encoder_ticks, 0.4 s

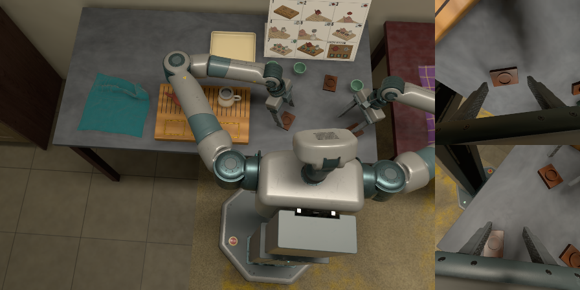R joints 81 65 -84 138 102 -75 -45, 369 -212 860, -17 35 -92, 90 44 0, 75. L joints 85 34 -90 131 -88 69 -20, 400 25 851, -16 -34 -93, 90 -43 1, 95. Torso joints 609. Base. Camera -226 232 2264, 32 4 -95, 8 -100 -2
2969,2786,1092,3619,3203,1198,1531,75,3017,2436,1021,3533,1047,2836,1816,95,609,0,0,2048

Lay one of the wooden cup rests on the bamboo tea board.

2942,2863,1094,3588,3240,1171,1355,75,3004,2426,1021,3545,1033,2822,1837,95,609,0,0,2048
